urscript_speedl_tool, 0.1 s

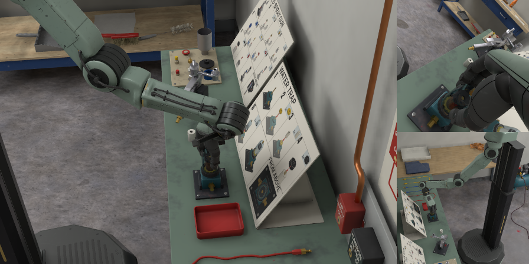R -1 1113 1200, 1 100 0, -34 0 94, 40, tips 20 26 148, 31 85 150, 8 85 149, -13 52 67. Camera 1226, -2 65 76, 100 3 0

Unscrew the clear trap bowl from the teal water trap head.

speedl(in_tool([0.000, 0.000, 0.000, 0.00, -0.02, -1.67]), a=5)
rq_move(198)
set_thumb([0.000, 0.000, 0.000])
set_index([0.000, 0.000, 0.000])
set_middle([0.000, 0.000, 0.000])
set_ring([0.000, 0.000, 0.000])
